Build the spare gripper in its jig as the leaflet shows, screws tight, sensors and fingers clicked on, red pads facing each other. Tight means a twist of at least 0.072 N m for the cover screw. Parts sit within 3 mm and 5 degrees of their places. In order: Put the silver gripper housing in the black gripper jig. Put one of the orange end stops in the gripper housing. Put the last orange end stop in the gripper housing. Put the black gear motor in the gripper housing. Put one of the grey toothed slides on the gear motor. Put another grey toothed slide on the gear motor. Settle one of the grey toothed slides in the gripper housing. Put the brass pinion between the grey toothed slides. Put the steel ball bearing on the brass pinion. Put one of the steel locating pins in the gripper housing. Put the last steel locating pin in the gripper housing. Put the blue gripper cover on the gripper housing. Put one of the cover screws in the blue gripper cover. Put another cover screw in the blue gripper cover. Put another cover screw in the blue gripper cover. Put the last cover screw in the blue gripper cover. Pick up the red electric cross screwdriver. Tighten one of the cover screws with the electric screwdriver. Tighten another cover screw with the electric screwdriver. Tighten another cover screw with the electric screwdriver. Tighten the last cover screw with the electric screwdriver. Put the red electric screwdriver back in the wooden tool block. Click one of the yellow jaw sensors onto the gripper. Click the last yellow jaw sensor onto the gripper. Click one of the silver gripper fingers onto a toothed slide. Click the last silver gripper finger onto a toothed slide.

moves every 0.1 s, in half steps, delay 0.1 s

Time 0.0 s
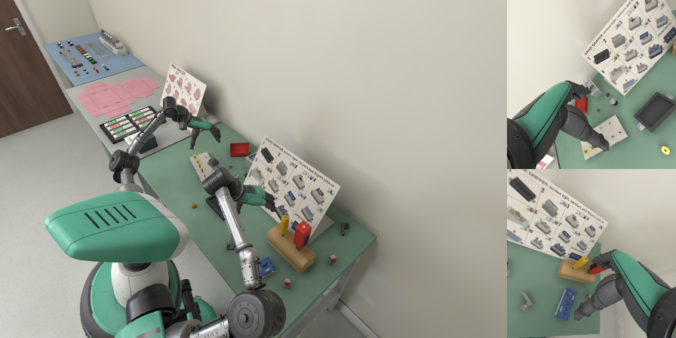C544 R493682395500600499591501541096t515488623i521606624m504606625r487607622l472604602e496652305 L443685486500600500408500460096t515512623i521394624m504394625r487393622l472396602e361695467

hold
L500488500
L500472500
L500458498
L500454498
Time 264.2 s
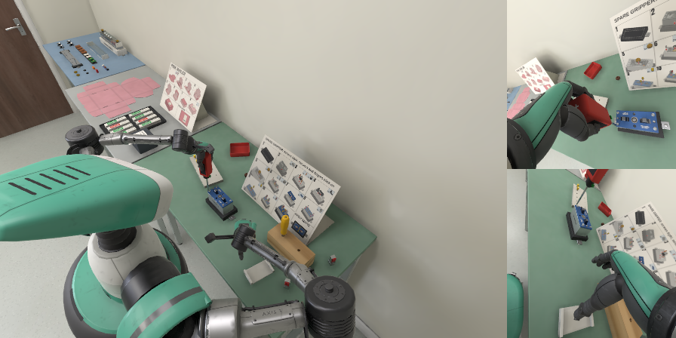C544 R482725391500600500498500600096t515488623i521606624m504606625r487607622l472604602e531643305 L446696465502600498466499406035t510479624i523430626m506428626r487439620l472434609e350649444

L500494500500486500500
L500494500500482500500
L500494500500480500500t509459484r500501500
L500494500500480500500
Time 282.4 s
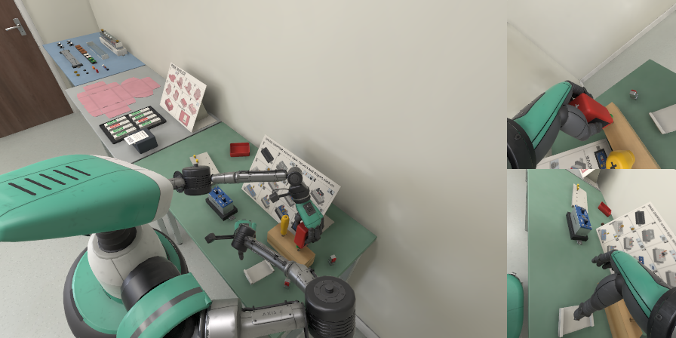C544 R482725391500600500498500600096t515488623i521606624m504606625r487607622l472604602e531643305 L538712390495600496443500582035t515480624i521429626m504429625r488438621l472434609e447671418

L500502500
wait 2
L500500498t502478495i500514497m500507498
Lt500501500i500501500m500501500r500500499
Li500499500m500499500r500499500l500499500
L500500500t500501500i499498500m500498500r500497500l500498500
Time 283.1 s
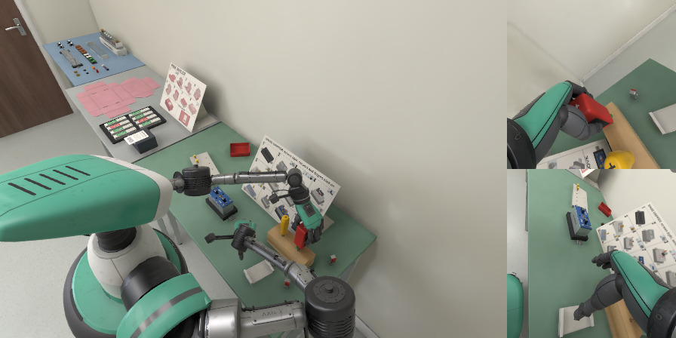C544 R482725391500600500498500600096t515488623i521606624m504606625r487607622l472604602e531643305 L538714390495600496443500582038t515482625i522428626m504429626r488438621l472434609e447671418

Lt500500499i500498500m500498500r500496501l500497500
Lt500501500i500497500m500497500r500496500l500496500
Lt500507499i500493499m500493499r500487500l500487500
Lt500511500i500488500m500488500r500484501l500484500
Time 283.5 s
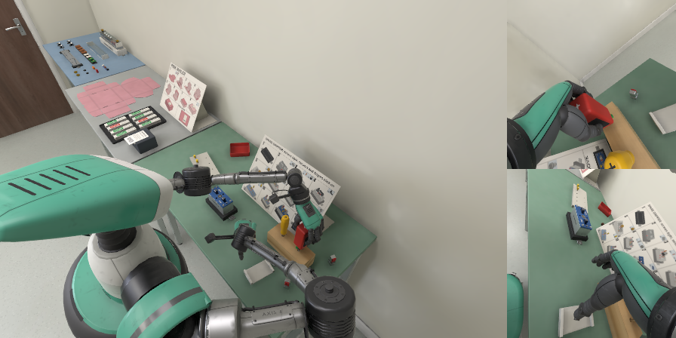C544 R482725391500600500498500600096t515488623i521606624m504606625r487607622l472604602e531643305 L538714390495600496443500582042t515483624i521426626m504426626r488435621l472431609e447671418

Lt500512500i500485500m500485500r500480501l500482499
Lt500507500i500491500m500491500r500486500
Li500497500
hold
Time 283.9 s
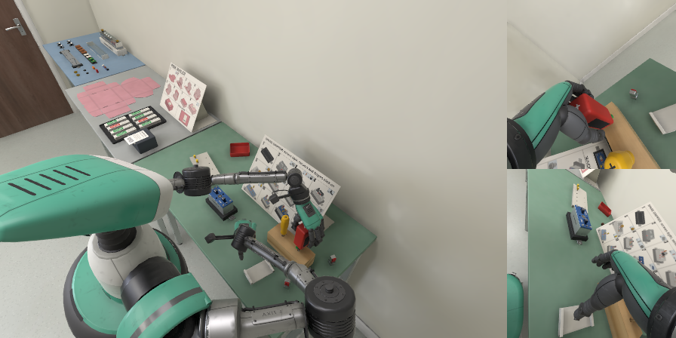C544 R482725391500600500498500600096t515488623i521606624m504606625r487607622l472604602e531643305 L538714390495600496443500582069t515495624i521411626m504411626r488413622l472410609e447671418

L498488500r500499500
L500468500
L500444500
L500424498
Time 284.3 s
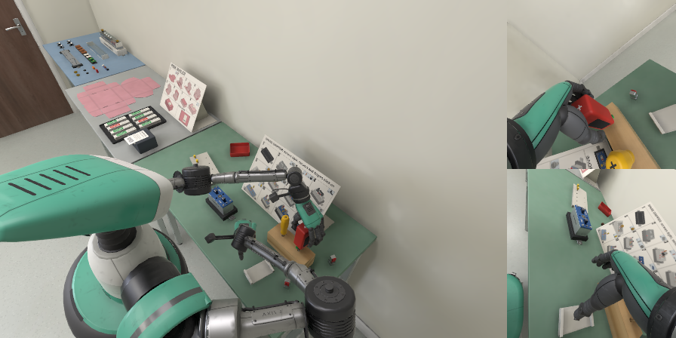C544 R482725391500600500498500600096t515488623i521606624m504606625r487607622l472604602e531643305 L538711390495600496443500582069t515496624i521411626m504411625r488411622l472409609e447670419

L500420498
L500426498e508460506
L500440500
L500456502
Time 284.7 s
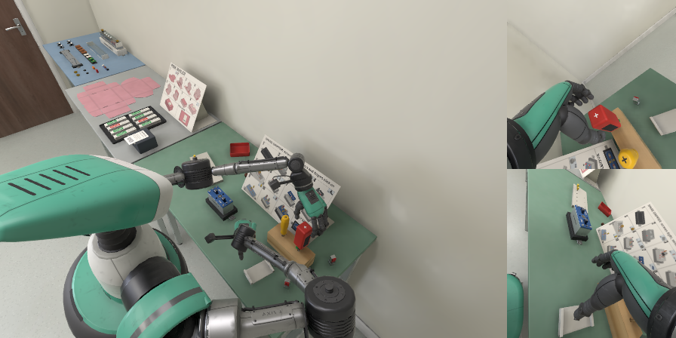C544 R482725391500600500498500600096t515488623i521606624m504606625r487607622l472604602e531643305 L538693390495600497443500582069t515496624i521411626m504411625r488411622l472409609e448662421

L500472500e502478504
hold
hold
hold
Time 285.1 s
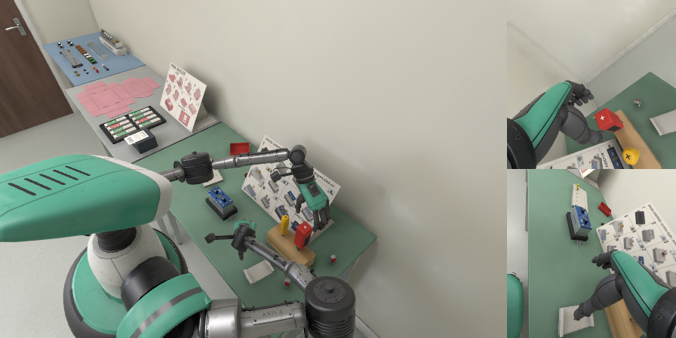C544 R482725391500600500498500600096t515488623i521606624m504606625r487607622l472604602e531643305 L538688390495600497443500582069t515496624i521411626m504411625r488411622l472409609e449659421

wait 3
Lt500501500i499497500m500505499r500501500
Lt500507501i497492500m500522490r500516496l501507502
Lt500512500i495487499m501541469r501540479l504529499
Lt500514499i495487498m502537455r502546456l507551478
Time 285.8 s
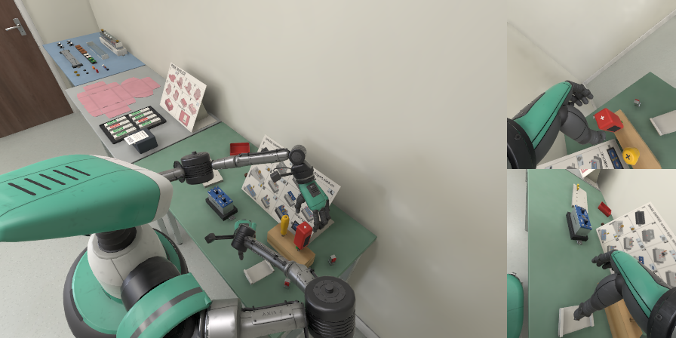C544 R482725391500600500498500600096t515488623i521606624m504606625r487607622l472604602e531643305 L538688390495600496443500582069t515500625i519405626m504427619r488421619l473414610e449659421

Lt501510498m502521461r502529452l506543454
Lr501510471l502519454
Ll500501474
Lr500500498l500498493
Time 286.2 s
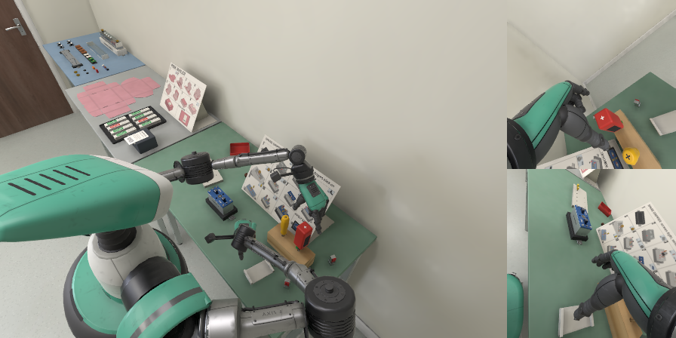C544 R482725391500600500498500600096t515488623i521606624m504606625r487607622l472604602e531643305 L538688390495600496443500582071t515512623i515395624m506457575r490460571l479462564e449659421

L498498502t500492502i500502501r500499495l500500497
L486498516500494500500t500487502i500508502
L468500536500488500500t500484501i500511501
L451500558500482500500t500488500i500512501
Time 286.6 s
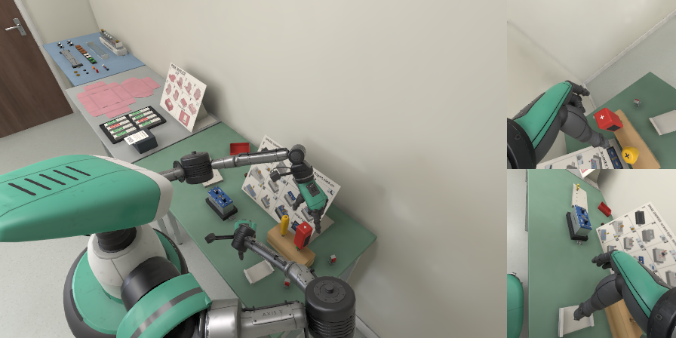C544 R483725391500600500498500600096t515488623i521606624m504606625r487607622l472604602e531643305 L537688391495600497442500581063t516506625i515398625m506457575r490460567l478461560e447659423

L435498577500478500500t499491500i500511500
L425498589500474500500t499489500i500512500
L419500593500470500500t500486500i500511500
L417500597502470500500i500511500e399512561
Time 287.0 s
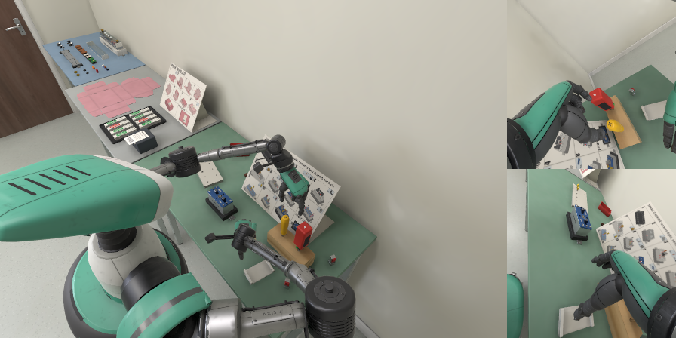C544 R482725391500600500498500600096t515488623i521606624m504606625r487607622l472604602e531643305 L524688406496600496430500571041t515491625i515414626m506457575r490460566l478461559e432665437

L415500597502470502500t500491500i500512500e396504551
L417498597500470502500t500492500i500512500e398500541
L417498599500470502500t500491500i500511500
L417500599500470500500t500496500i500506500
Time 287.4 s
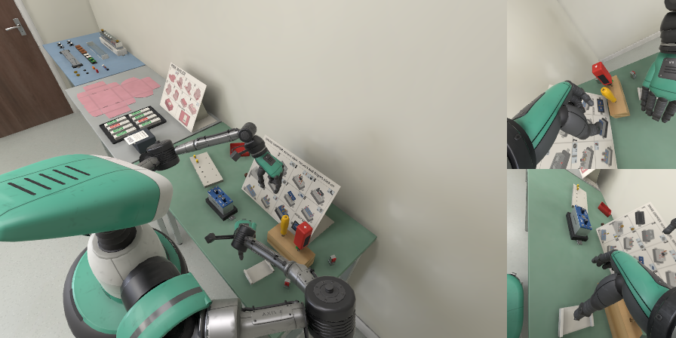C544 R482725391500600500498500600096t515488623i521606624m504606625r487607622l472604602e531643304 L506688427498600496415500553020t515478625i515428626m507457575r490460566l478461559e410667448

L417498597500470500500i500502500
L417500597500470502500t500492498i501509498m500500499r500500499
L417500597502470502500t500498500i500501500m500499500r501500500
L417500597502470502500t500499500
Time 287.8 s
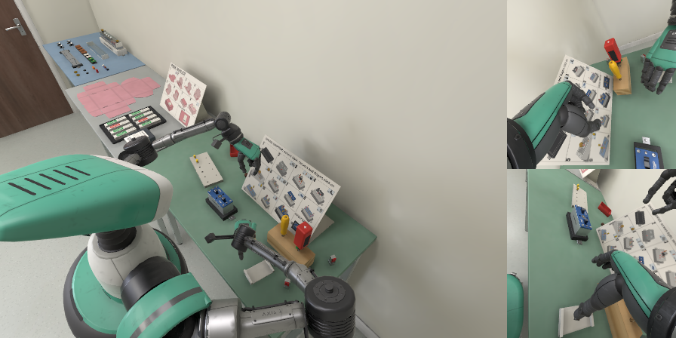C544 R482725391500600500498500600096t515488623i521606624m504606625r487607622l472604602e531643305 L486688451498600496404500530008t515470624i516438625m507457574r490460566l478461559e384666452

L417498597502470500500r500500501
L417498597502470500500e422470491
L417500599502470500500
L417508597500470500500
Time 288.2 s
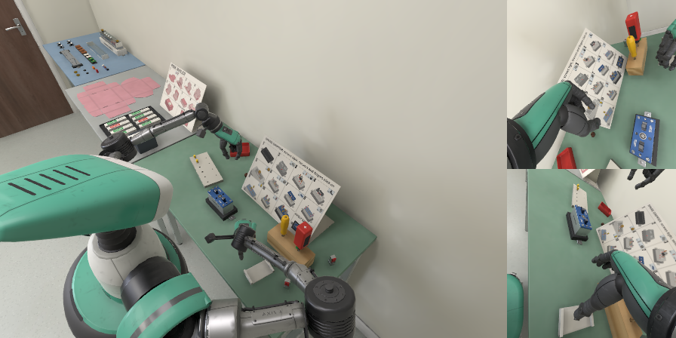C544 R482725391500600500498500600096t515488623i521606624m504606625r487607622l472604602e531643305 L471688470500600497401500510010t515471624i515435626m507456574r490460566l478461559e370662451

L419518593500470500500
L423538589502470502500
L427560583502468502500
L433576577502468502500
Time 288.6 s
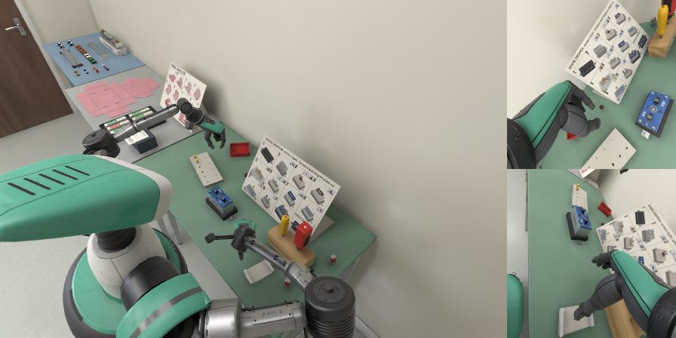C544 R482725391500600500498500600096t515488623i521606624m504606625r487607622l472604602e531643305 L452694492500600497401500484010t515471624i515435626m507456575r490460566l478461559e357656447

L437580575502470502500
L439582573502470500500
L437584573504470500500
L437584571504470502500
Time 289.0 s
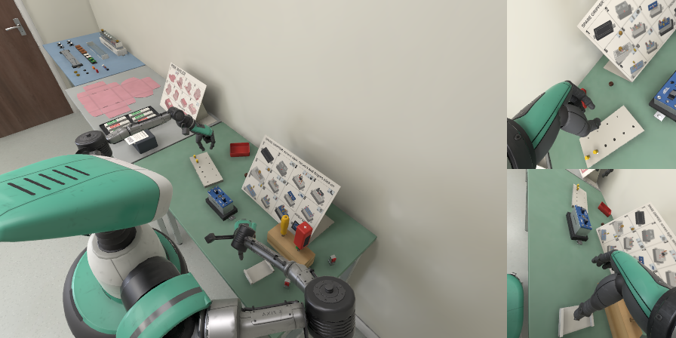C544 R482725391500600500498500600096t515488623i521606624m504606625r487607622l472604602e531643305 L440710507500600497406499465010t515471624i515435626m507456575r490460566l478461559e354656446

L439582569502470502500
L445576565502472500500
L451570558502476500500
L460562546502480502500
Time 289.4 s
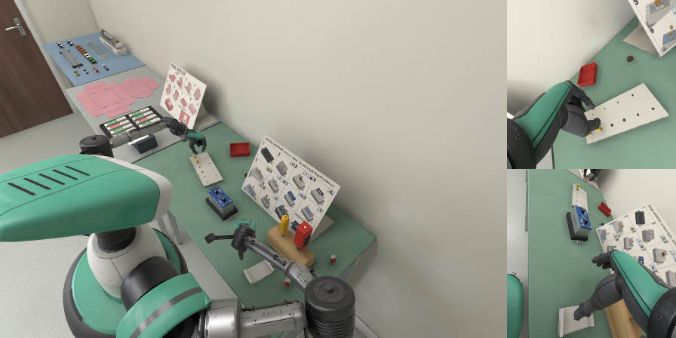C544 R482725391500600500498500600096t515488623i521606624m504606625r487607622l472604602e531643305 L427727522500600498416499445010t515471624i515435626m507456575r490460566l478461559e356661446

L472554532502486502500e524522506
L486544518502492500500
L496532508502496500500
L500522500
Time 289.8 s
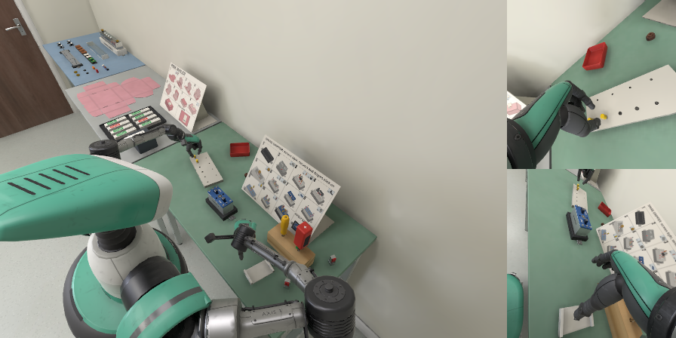C544 R482725391500600500498500600096t515488623i521606624m504606625r487607622l472604602e531643305 L420740530500600499423499436010t515471624i515435626m507456575r490460566l478461559e361667447

hold
hold
hold
L502504498
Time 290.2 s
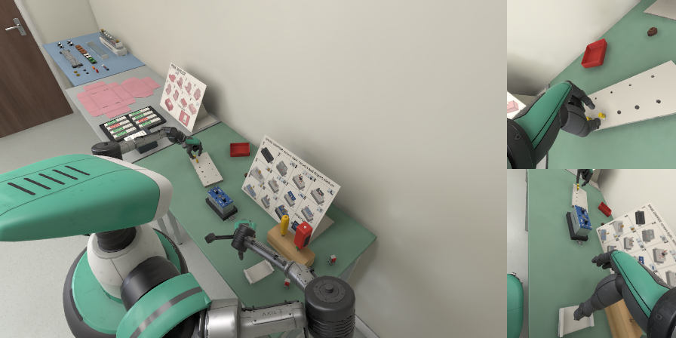C544 R482725391500600500498500600096t515488623i521606624m504606625r487607622l472604602e531643305 L420742530500600499423499436010t515471624i515435626m507456575r490460566l478461559e362668447

L504512498502500500500
L502520498
L500524498
L500522500
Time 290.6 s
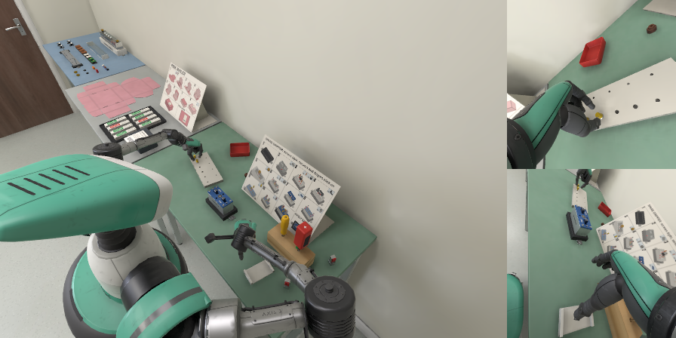C544 R482725391500600500498500600096t515488623i521606624m504606625r487607622l472604602e531643305 L420745530500600500423500436010t515471624i515435626m507456575r490460566l478461559e362669447

L502518500t500496500i500504500
L500510500t500494500i500506500
Li500506500
Lt500495500i501507500
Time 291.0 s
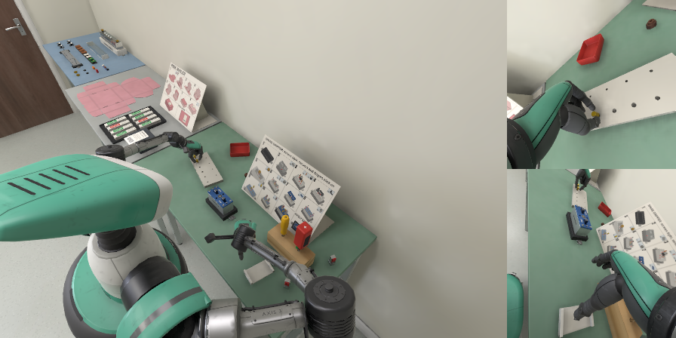C544 R482725391500600500498500600096t515488623i521606624m504606625r487607622l472604602e531643305 L421748530500600500423500436003t515466625i515440626m507456575r490460566l478461559e364671446

Lt500495500i501507500
Lt500498499i501504499
Lt500494498i501507497m500501498r500500498l501499499
Lt501489496i502510495m500500497r500500497l501499497
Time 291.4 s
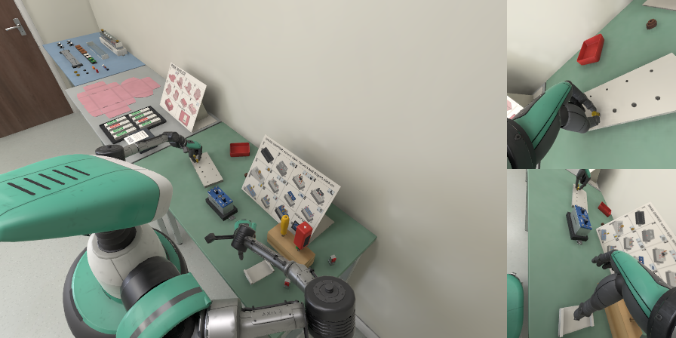C544 R482725391500600500498500600096t515488623i521606624m504606625r487607622l472604602e531643305 L420748530500600500423500436001t515466625i516443626m507456574r490460566l479461559e364671446

L500496498m500500497
L502480498t501488497i501510497m500500497r500500497l501500497
L504460496500504500500t501489497i501511497m500500497r500500497
L512442480500514498500m500500497l500500498
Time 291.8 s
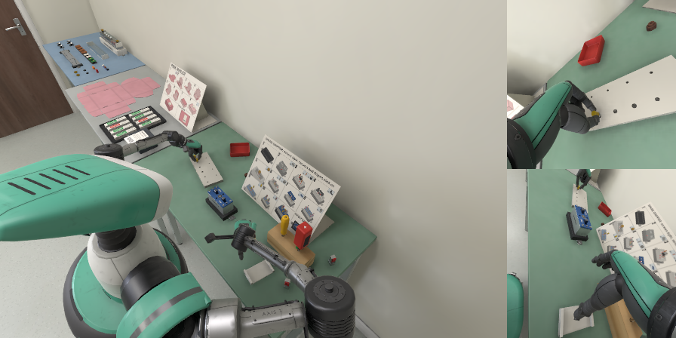C544 R482725391500600500498500600096t515488623i521606624m504606625r487607622l472604602e531643305 L421744530499600500423500437000t515464624i516442626m507456570r490460562l479461555e362669446

L524432460500526498500m500500497r500500497l500500498
L535426440500538500500
L543424428498548500500m500500497r500499497l500499498
L549432418498552500500
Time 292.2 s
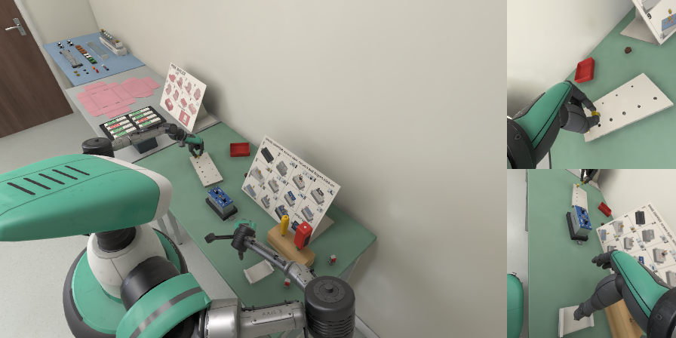C544 R482725391500600500498500600096t515488623i521606624m504606625r487607622l472604602e531643305 L427729518500600501409500459000t515464625i516443626m507456567r490460559l479460553e355661445

L553444411498554500500m500500497r500499498l500499498
L557462405496554500500
L559480401496554500500m500499498r500499498l500499499
L561494397498554500500
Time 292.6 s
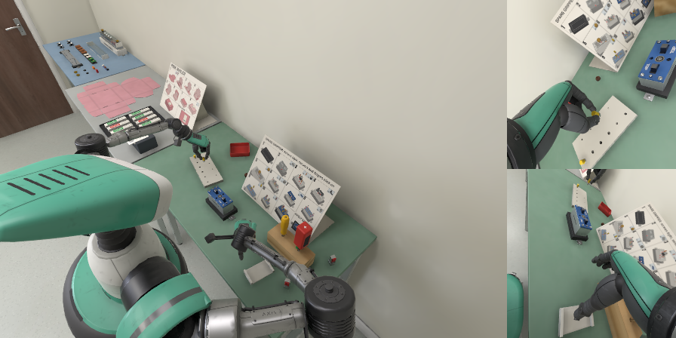C544 R482725391500600500498500600096t515488623i521606624m504606625r487607622l472604602e531643305 L439720498500600500400500497000t515464625i516443626m507456564r490459557l478459551e353658445

L561500397498552500500e516514506
L561508397498550500500e526520510
L559514401498550500500
L553520411498546500500
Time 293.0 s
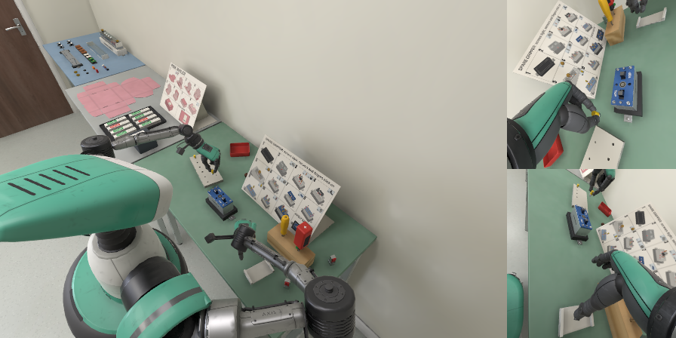C544 R482725391500600500498500600096t515488623i521606624m504606625r487607622l472604602e531643305 L451722476499600501406499534001t515464625i516443626m507455563r490458556l478458551e358663447

L545522424498540500500
L537522436498532500500
L530522450498524500500
L516524472498514500500
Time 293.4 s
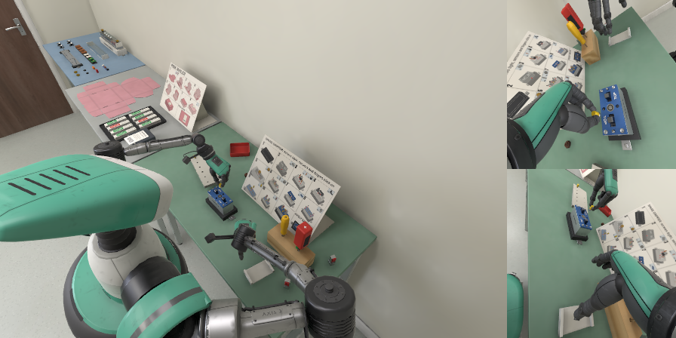C544 R482725391500600500498500600096t515488623i521606624m504606625r487607622l472604602e531643305 L460726462499600500418499557001t515464625i516443626m507455563r490458556l478458551e365669447

L506526490500506498500
L502518496
L500506498
hold
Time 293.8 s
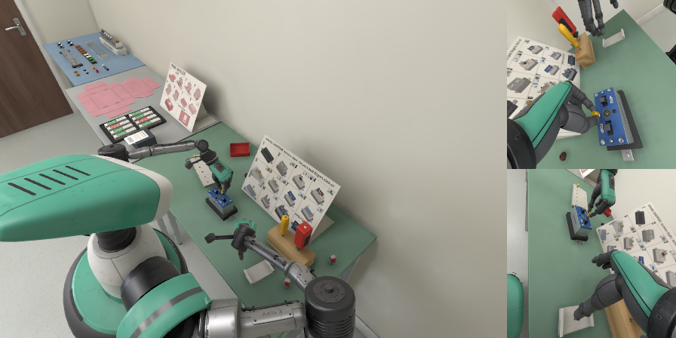C544 R482725391500600500498500600096t515488623i521606624m504606625r487607622l472604602e531643305 L460730460500600500419500559001t515464625i516443626m507455563r490458556l478458551e366671447

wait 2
L502500500498500500500
L502500500496500498500
L502502500
L500506500
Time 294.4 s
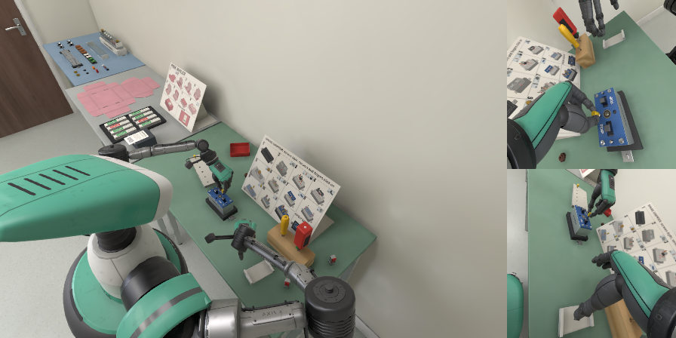C544 R482725391500600500498500600096t515488623i521606624m504606625r487607622l472604602e531643305 L461730460501600498419502559001t515464625i516443626m507455563r490458556l478458551e366672447

L500506500
L500506500
L500508498
L500510498
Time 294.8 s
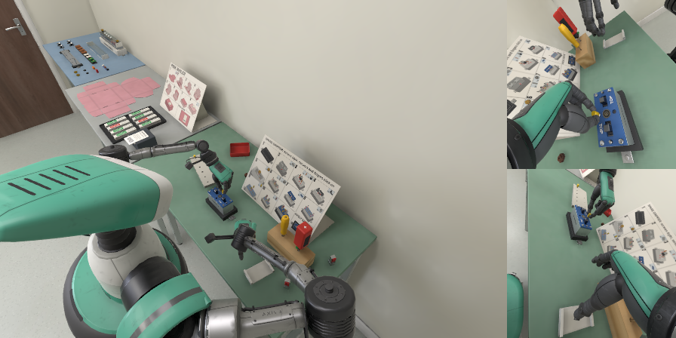C544 R482725391500600500498500600096t515488623i521606624m504606625r487607622l472604602e531643305 L461732460501600498419502559001t515464625i516443626m507455563r490458556l478458551e367672447

Lt502490497m500500499r499499499
L500500500
hold
L500500500
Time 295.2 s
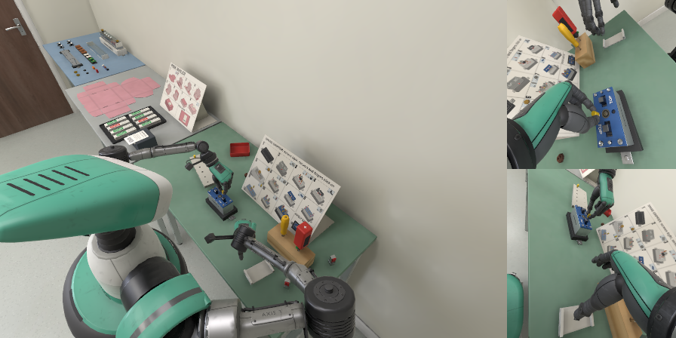C544 R482725391500600500498500600096t515488623i521606624m504606625r487607622l472604602e531643305 L461732460501600498419502559001t515465625i516443626m507455563r490457556l478458551e367672447

hold
hold
hold
Lt502486495i502514495m500500501r500500501
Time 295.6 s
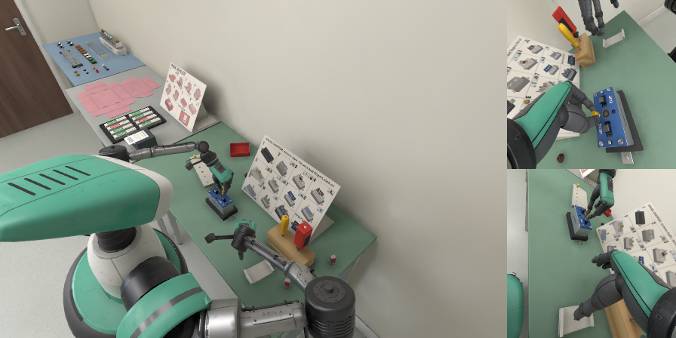C544 R482725391500600500498500600096t515488623i521606624m504606625r487607622l472604602e531643305 L461732460501600498419502559001t516465625i516443626m507455563r490457556l478458551e367672447

Lt503477491i504523490l501500501
L500506500t504470486i506530485
L498510500t504470486i506530484
L498514498t504470486i505531484m500500499r500500499l500500499
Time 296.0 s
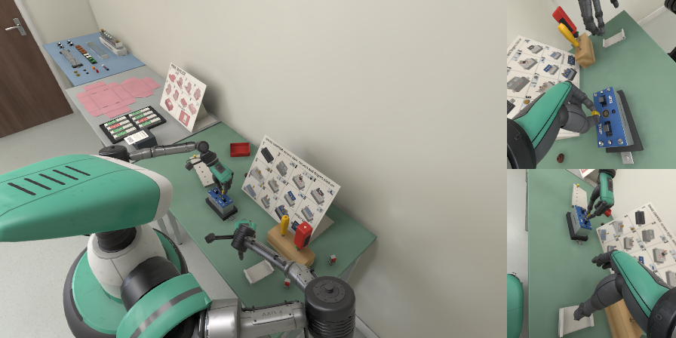C544 R482725391500600500498500600096t515488623i521606624m504606625r487607622l472604602e531643305 L461732460501600498419502559000t516464624i517443626m507455564r490457557l479458552e367673447

L500518500
L500520500
L498522500
hold
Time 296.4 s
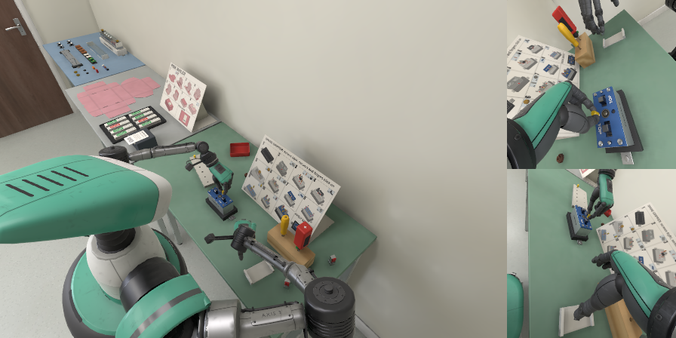C544 R482725391500600500498500600096t515488623i521606624m504606625r487607622l472604602e531643305 L461733460502600498419502559000t515464624i516444626m507455563r490458556l478458551e367673447

hold
L498512500
L498504500
L500500500
L500496500
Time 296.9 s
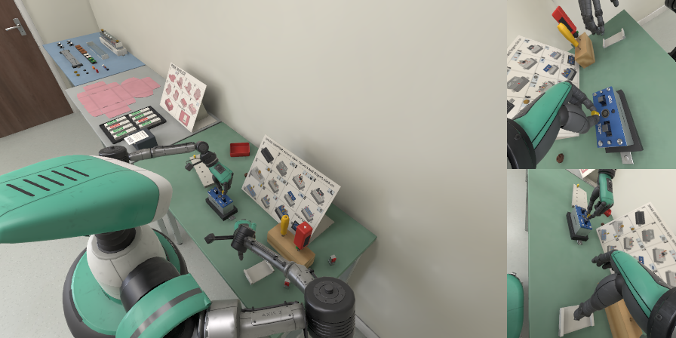C544 R482725391500600500498500600096t515488623i521606624m504606625r487607622l472604602e531643305 L461733460501600498419502559000t515464624i516444626m507455563r490458556l478458551e367673447

hold
L500494500
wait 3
L500498500
hold
hold
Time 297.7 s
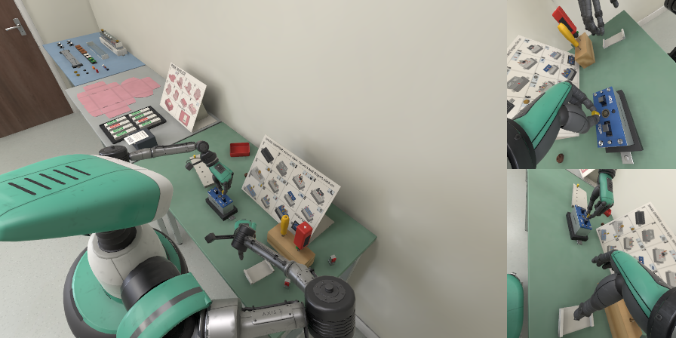C544 R482725391500600500498500600096t515488623i521606624m504606625r487607622l472604602e531643305 L461732460501600498419502559000t516464624i516443626m507455563r490458556l478458551e367673447

hold
Lt502481493i504520492
Lt500497499i500503499
Lt500501500i499499500
Lt499502500i496498500
Lt500501500i499498500
